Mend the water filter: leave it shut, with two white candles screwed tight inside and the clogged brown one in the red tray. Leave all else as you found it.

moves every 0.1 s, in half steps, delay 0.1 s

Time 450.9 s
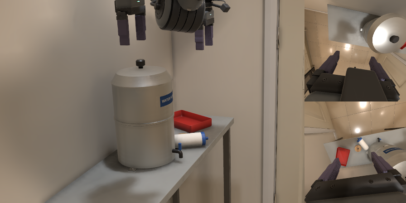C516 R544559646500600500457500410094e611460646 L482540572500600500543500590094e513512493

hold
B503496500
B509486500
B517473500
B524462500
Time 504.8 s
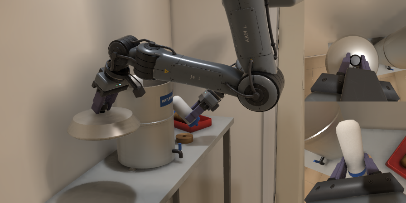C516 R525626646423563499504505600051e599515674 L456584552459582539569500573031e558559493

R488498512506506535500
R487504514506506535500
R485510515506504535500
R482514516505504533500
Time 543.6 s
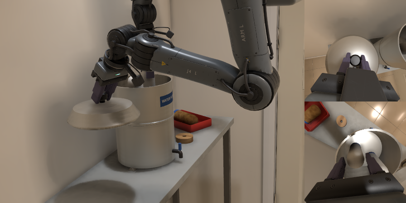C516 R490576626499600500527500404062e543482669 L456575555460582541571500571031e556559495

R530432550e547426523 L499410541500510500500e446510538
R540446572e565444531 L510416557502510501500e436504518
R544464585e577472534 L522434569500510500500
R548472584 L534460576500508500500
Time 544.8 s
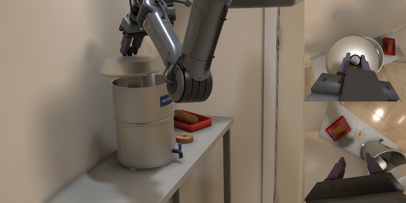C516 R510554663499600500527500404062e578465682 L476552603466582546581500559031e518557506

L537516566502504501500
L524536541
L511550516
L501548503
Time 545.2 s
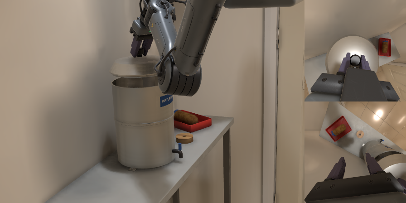C516 R510554663500600500527500404062e577465682 L484558617467582547582500557031e512554512

L500536500
L500524500
L500518500
L500510500
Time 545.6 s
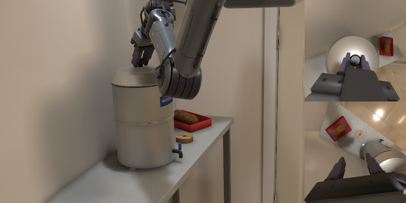C516 R510554663500600500527500404062e577465682 L484565617467582547582500557031e512555509

hold
hold
L498502499500500500531
hold
hold
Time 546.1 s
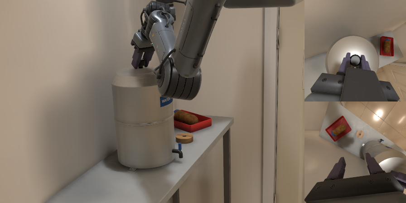C516 R510554663500600500527500404062e577465682 L484566617467582547582500557031e512555508

hold
hold
hold
L502496496
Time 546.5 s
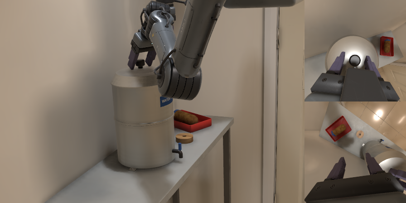C516 R510554663500600500527500404062e577465682 L484566617467582547582500557062e512555508

L507484490
L511470481
L514456469
L506450452
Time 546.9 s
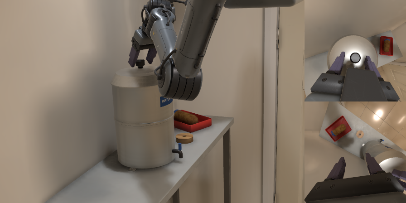C516 R510554663500600500527500404062e577465682 L485563615467582547582500557062e512556507

L489454436
L479462432
L477468438
L482476451
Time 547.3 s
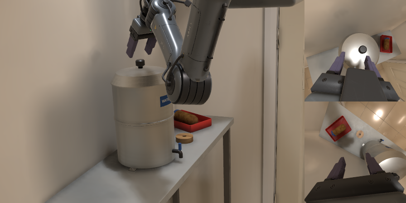C516 R510554663500600500527500404062e577465682 L484553602468582547582500557062e518558503

L488484467
L493492482
L496498494
hold
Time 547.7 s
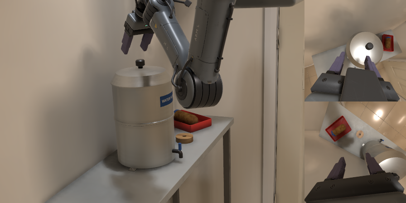C516 R510554663500600500527500404062e577465682 L481549594468582547582500557062e523560501

hold
hold
hold
hold
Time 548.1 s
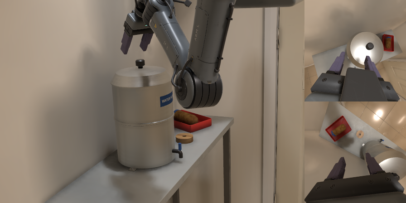C516 R510554663500600500527500404062e577465682 L481549594467582547582500557062e523560501

hold
hold
hold
hold
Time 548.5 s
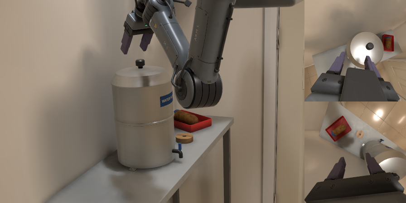C516 R510554663500600500527500404062e577465682 L481549594467582547582500557062e523560501

hold
hold
hold
hold
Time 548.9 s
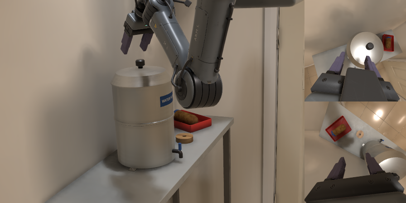C516 R510554663500600500527500404062e577465682 L481549594467582547582500557062e523560501

done
